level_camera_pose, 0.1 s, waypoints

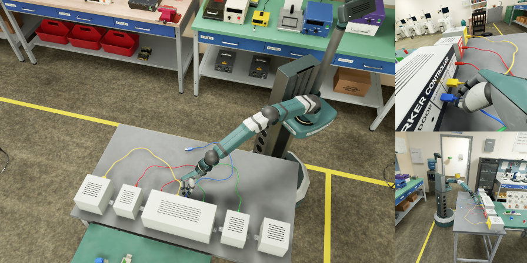R -48 1468 727, -8 67 -74, -90 27 34, 0, tips 15 40 124, 20 55 126, 6 44 72. Base. Camera 2369, 0 79 61, 100 0 0
R488867432492567426410527534000t500500500i500500500m500500500 B500500500

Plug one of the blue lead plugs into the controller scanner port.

Rt502521492i500480491m500500494
